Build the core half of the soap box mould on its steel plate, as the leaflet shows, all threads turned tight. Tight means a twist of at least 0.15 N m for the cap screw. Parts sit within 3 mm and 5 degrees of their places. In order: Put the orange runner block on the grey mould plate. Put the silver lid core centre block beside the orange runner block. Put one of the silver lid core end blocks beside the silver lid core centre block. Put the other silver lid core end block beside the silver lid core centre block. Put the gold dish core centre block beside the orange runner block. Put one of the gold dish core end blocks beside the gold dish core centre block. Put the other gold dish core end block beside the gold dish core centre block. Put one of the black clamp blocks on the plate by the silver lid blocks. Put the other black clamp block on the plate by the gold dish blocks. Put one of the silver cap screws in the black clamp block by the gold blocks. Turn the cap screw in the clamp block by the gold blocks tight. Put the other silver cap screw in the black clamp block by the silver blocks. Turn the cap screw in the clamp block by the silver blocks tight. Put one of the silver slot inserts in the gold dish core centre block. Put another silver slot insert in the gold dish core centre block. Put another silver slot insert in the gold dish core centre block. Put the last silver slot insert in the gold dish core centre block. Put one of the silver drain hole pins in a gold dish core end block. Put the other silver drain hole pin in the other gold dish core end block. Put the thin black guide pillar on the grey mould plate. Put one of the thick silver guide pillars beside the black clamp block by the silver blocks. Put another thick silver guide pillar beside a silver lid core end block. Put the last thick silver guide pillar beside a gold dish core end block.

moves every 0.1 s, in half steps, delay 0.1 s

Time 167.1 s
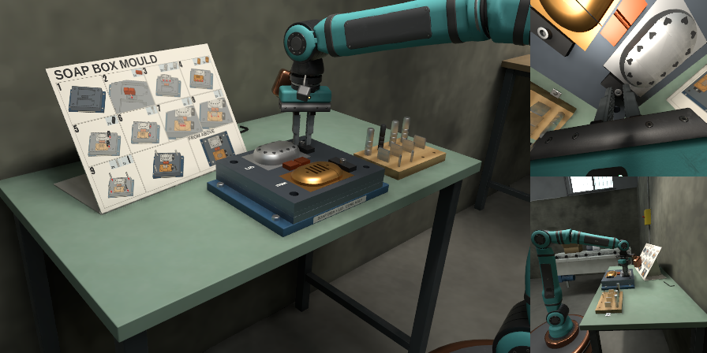C525 R526607529500600500402500480017

R501498498500364500500
R501498498500364500500
R502498499500362500500
R502498499500362500500
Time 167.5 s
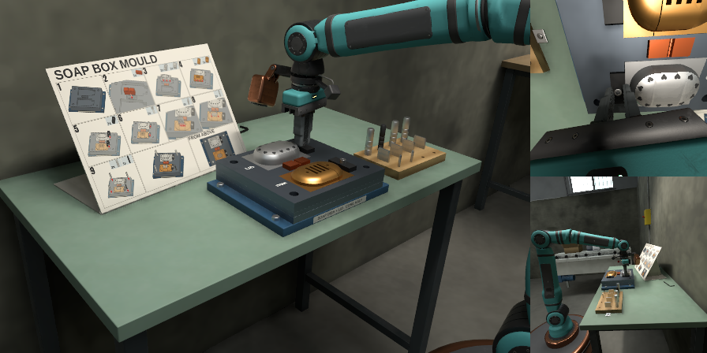C525 R526607529500600500444500417017

R502496499500364500500
R502496499500364500500
R502498499500364500500
R502498499500370500500
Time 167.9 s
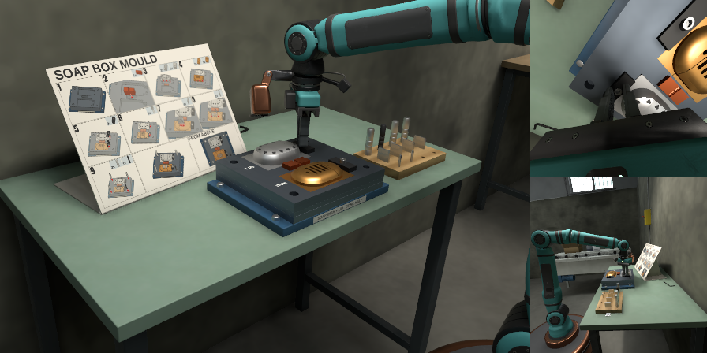C525 R526607529500600500519500402017

R502498499500406500500
R500498500500448500500
hold
R501498498500496500483
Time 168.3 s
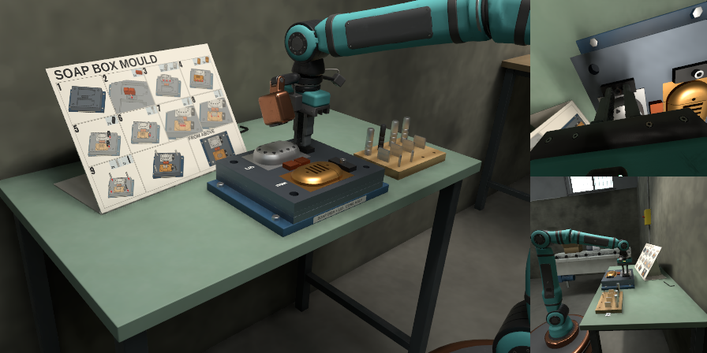C525 R526607529500600500564500423017

R501498498
hold
hold
R502498499500508500500
R502498499500542500500
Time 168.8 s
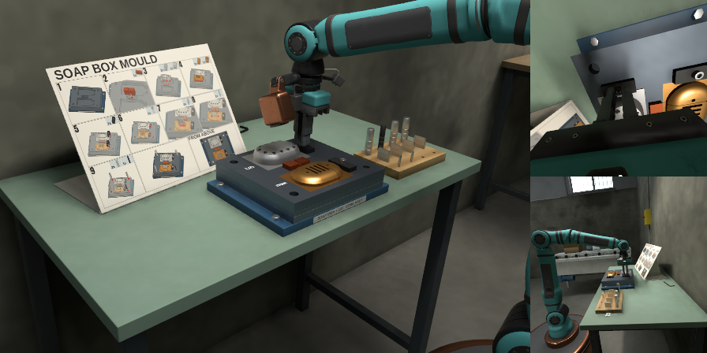C525 R526607529500600500565500424012

R502498499500582500500
R502498499500614500500
R501496498500626500500
R501496498500630500500
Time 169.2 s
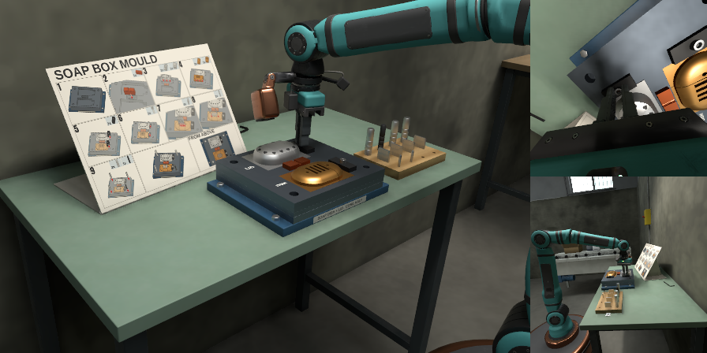C525 R526607529500600500525500403012

R501496498501632502500
R501496498501632502500
R501496498501632502500
R501496498500632500500
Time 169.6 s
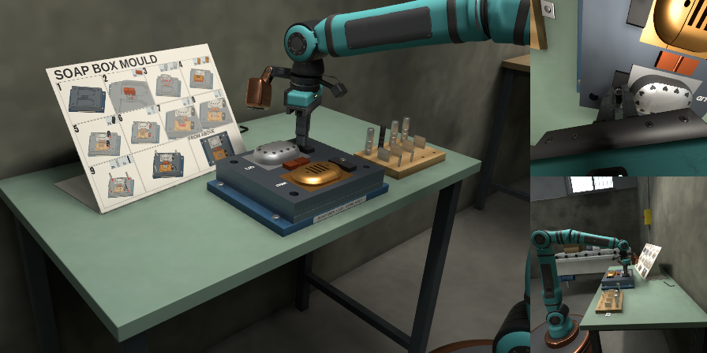C525 R526607530500600500452500412012

R501496498498632501500
R501496498498632501500
R501496498500632500500
R501496498500632500500
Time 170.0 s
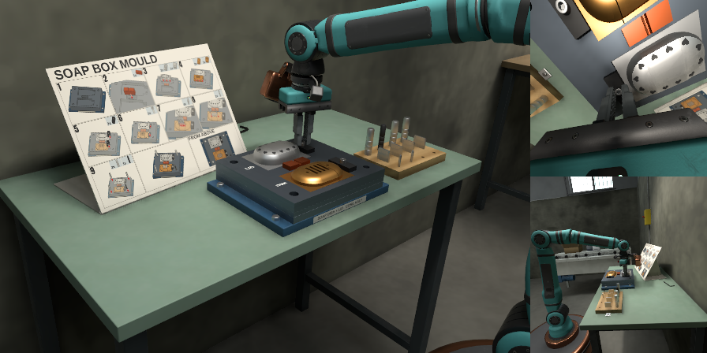C525 R526607530500600500405500469012

R501496498500634500500
R501498498500634500500
R501498498500634500500
R501498498500634500500
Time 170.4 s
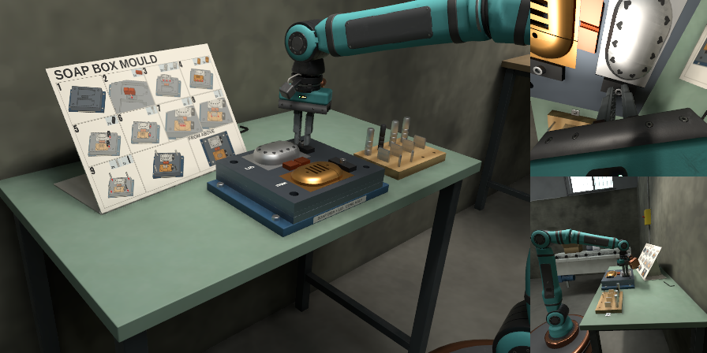C525 R526607529500600500409500542012

R502498499500634500500
R502498499500632500500
R502498499498626501500
R501498498498590501500
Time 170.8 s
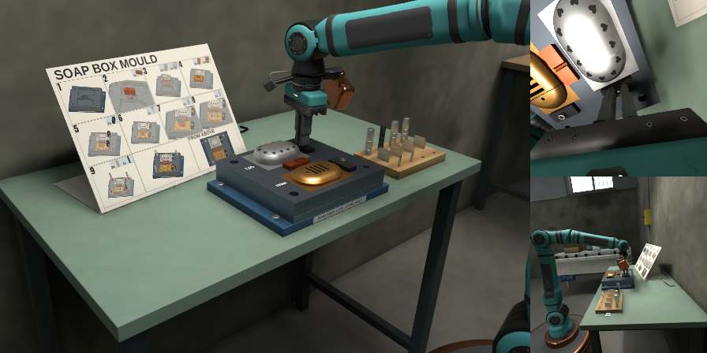C525 R526607529500600501463499593011

hold
hold
R501498498500506500500
hold
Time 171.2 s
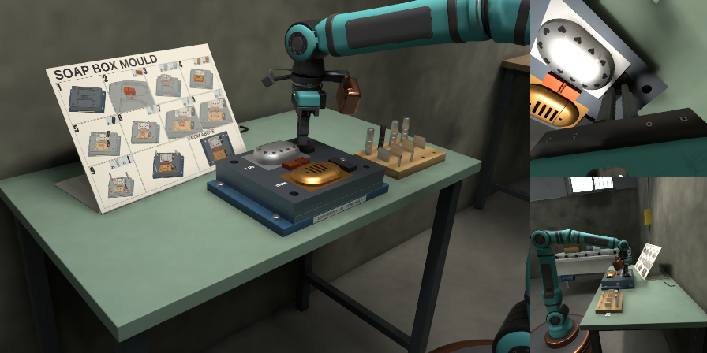C525 R526607530499600500493500600012

hold
hold
R501498498500528500500
R501498498500558500500
R501498498500582500500
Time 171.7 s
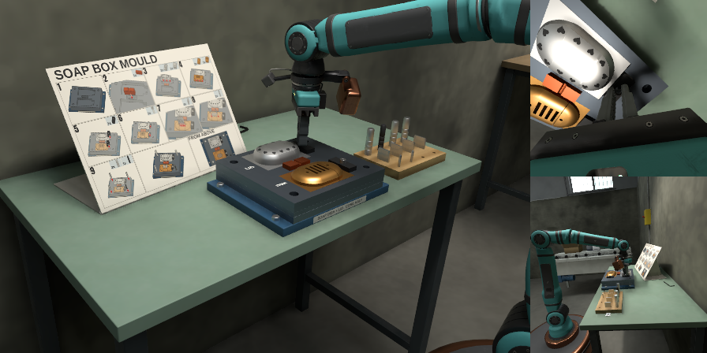C525 R526607530499600500496500600012

R501498498498584501500
R503498497498562501500
hold
R501498498
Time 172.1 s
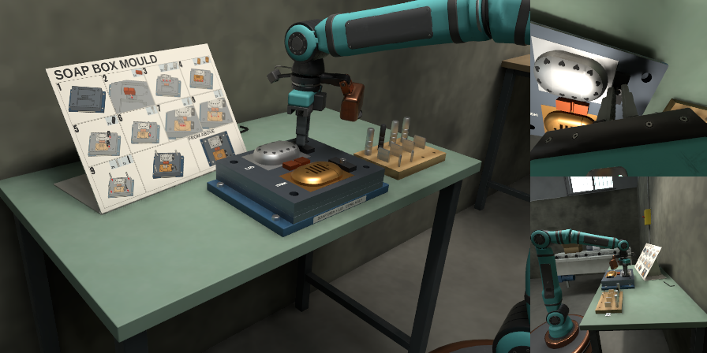C525 R526607530500600501539500592012

hold
hold
hold
R501498498500500500510
R501498498500500500506
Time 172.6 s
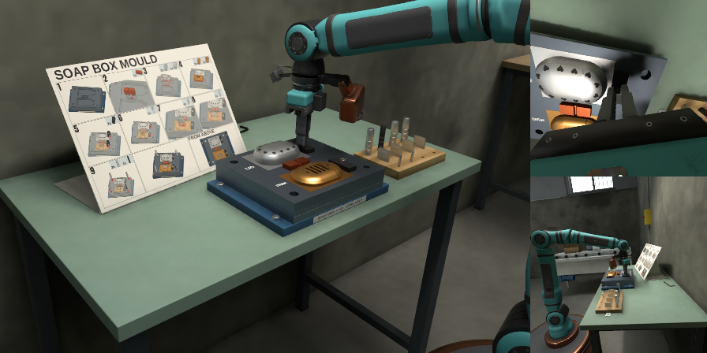C525 R526607530500600500545500590011

hold
hold
R502490499
R502478499
R506456500500496500500
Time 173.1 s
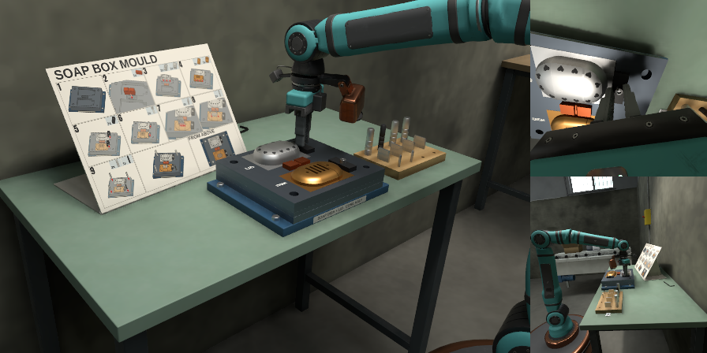C525 R526607529500600500545500589017

R516434504500494500500
R541424517500484500504
R575430532500470500500
R606448547500456500504
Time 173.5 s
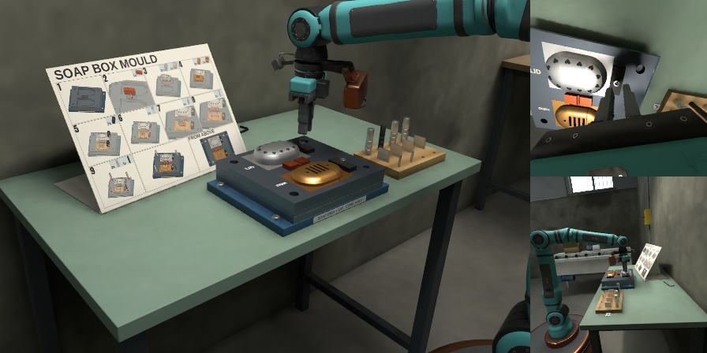C525 R528599530500600500542500591021

R630466556500446500500
R640480562500442500504
R645490562502440499500
R645494562501440498503
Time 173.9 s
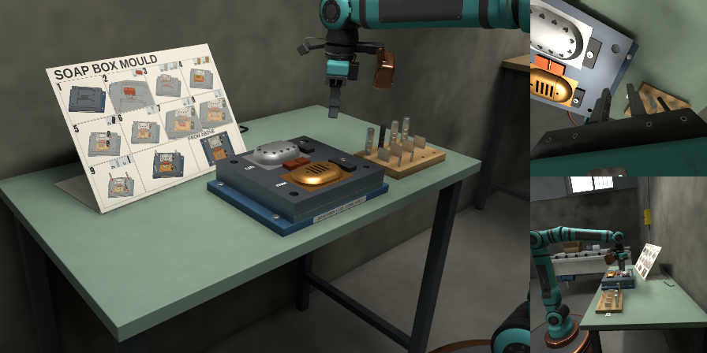C525 R547592539499600500515501599029

R647494562501440498500
R647496562501440498504
R645496562502442499500
R642504561502442499503
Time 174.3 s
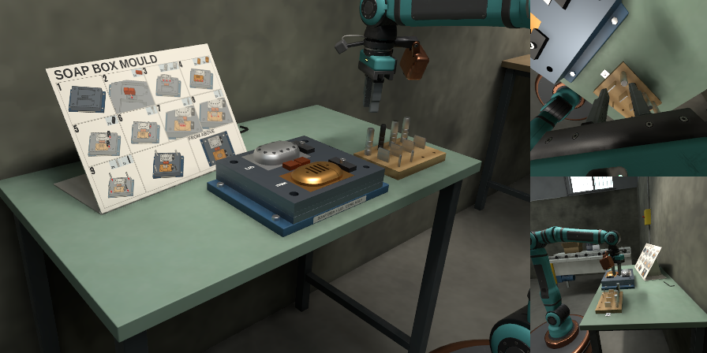C525 R570591549499600499481501598036

R638516560501444498500
R628534555501448498500
R613554549501454498500
R591574539502464499503
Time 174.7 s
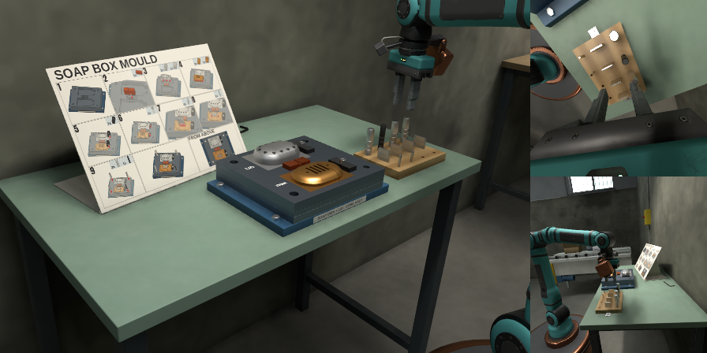C525 R592593559499600499451500587039

R565590526502474499500
R538592516501484498500
R518584505
R506566500
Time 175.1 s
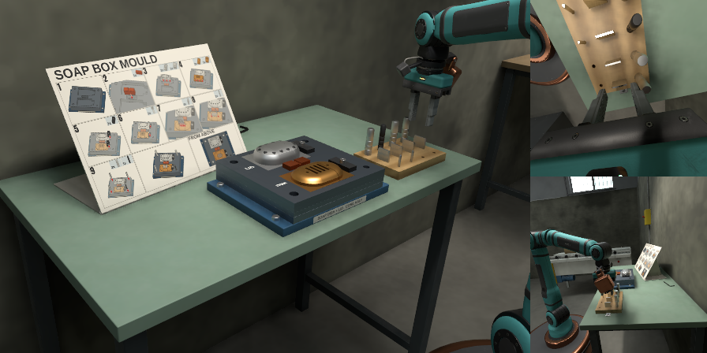C525 R605606565499600499437500577042

R501546498
R501528498
hold
hold
